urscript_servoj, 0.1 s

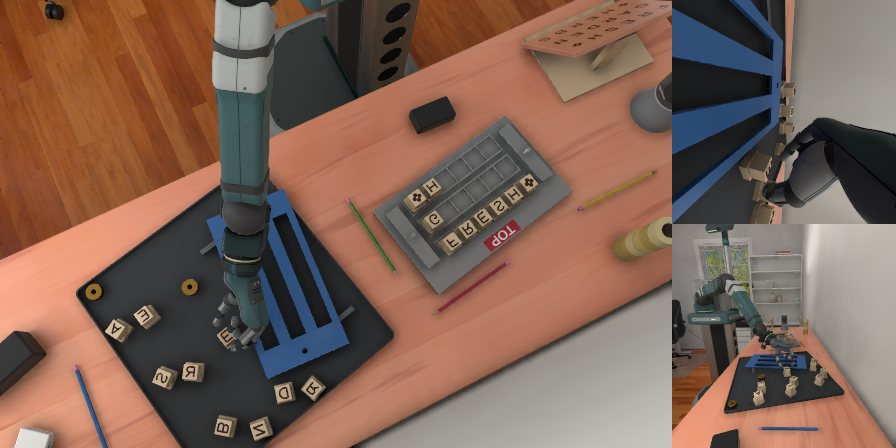R joints -56 69 73 -22 -61, 504 625 808, 74 16 -65, -18 98 4, 24, tips 15 20 125, 15 74 126, 6 44 74. Torso joints 637. Base. Camera 357 768 1849, -10 -22 -97, -90 44 0
servoj([-0.9820, 1.2041, 1.2742, -0.3893, -1.0588])
rq_move(192)
set_thumb([0.015, 0.020, 0.125])
set_index([0.015, 0.074, 0.126])
set_middle([0.006, 0.044, 0.074])
set_torso([0.637])
set_base([0.000, 0.000, 0.0000])

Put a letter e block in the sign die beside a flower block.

servoj([-0.9839, 1.2237, 1.2942, -0.4633, -1.1055])
rq_move(209)
set_thumb([0.015, 0.025, 0.125])
set_index([0.015, 0.069, 0.126])
set_base([0.000, 0.000, 0.0003])
